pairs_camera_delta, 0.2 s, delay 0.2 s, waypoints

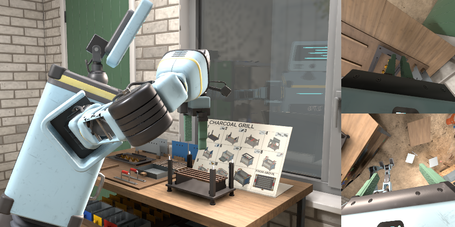R 65 73 929, 1 99 11, 25 11 -96, 110. L -338 112 2002, 0 99 11, 46 -10 88, 14. Base. Camera 482, 0 -99 -11

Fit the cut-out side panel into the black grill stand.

R: position x=+1 y=+1 z=-1 rotation rx=+0.0 ry=+0.0 rz=+0.6 | L: position x=+0 y=-1 z=-1 rotation rx=+0.0 ry=+0.5 rz=+0.0 | base forward=-5 left=+11 turn_left=-1.7
